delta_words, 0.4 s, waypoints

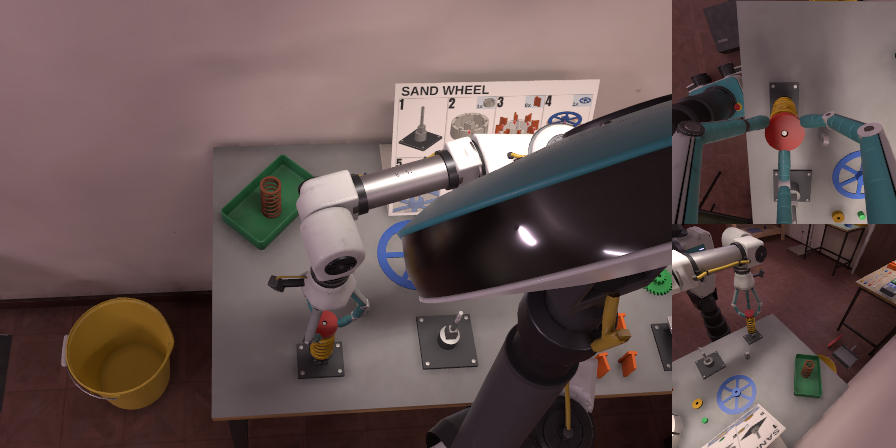R 49 1224 506, 0 100 0, 43 0 90, 41, tips 0 -26 198, 24 14 199, -24 14 200. Base. Camera 1415, 5 87 50, 100 -6 0

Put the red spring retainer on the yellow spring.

R down 15 tipaway 0 close 15t500509498i483493495m517492495 B500500500
